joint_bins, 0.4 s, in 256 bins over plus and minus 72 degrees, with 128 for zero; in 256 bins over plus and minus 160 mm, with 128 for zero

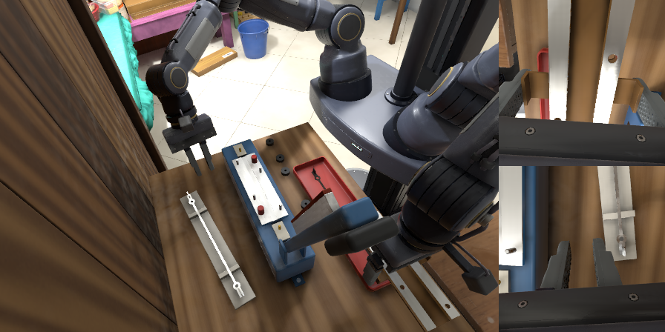R joints 11 59 42 70 -36 64 -58, 585 -38 114, 0 39 -92, 100 -1 -1, 23. L joints 26 14 5 110 -25 52 -104, 377 373 124, 0 0 -100, 99 -13 0, 103. Torso joints 514. Base. Camera 658 457 666, -24 -60 -76, -88 47 -10

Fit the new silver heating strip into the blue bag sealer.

124 146 125 98 126 137 111 53 128 128 128 128 128 128 128 216 128 128 128 128
